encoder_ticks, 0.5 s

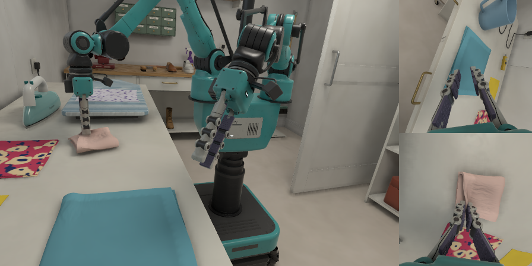R joints 63 37 134 5 88 15, 306 -665 841, 8 2 -100, 97 22 9, 3. L joints -38 67 98 10 51 74, 730 -410 939, 41 -49 -77, 50 -58 64, 26. Torso joints 99. Camera 1128 -553 1136, -89 29 -35, 28 96 8
2761,2473,3575,2102,3053,2213,3,1618,2809,3166,2164,2626,2895,26,99

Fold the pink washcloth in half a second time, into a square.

2754,2460,3553,2090,3055,2220,0,1618,2809,3166,2164,2626,2895,26,99
